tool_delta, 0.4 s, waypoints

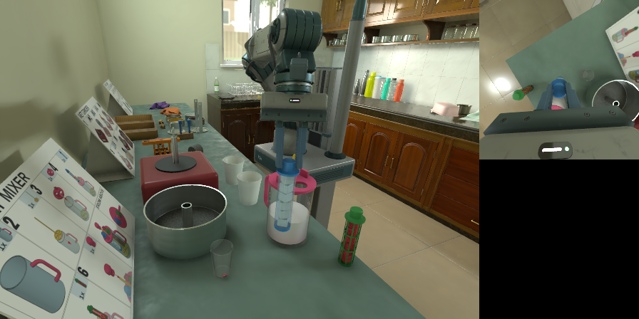R 93 175 422, -2 96 -27, -100 -1 5, 24. Base. Camera 447, 1 38 93, 100 -1 0

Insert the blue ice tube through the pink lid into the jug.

R443467425514500451476 B500500500
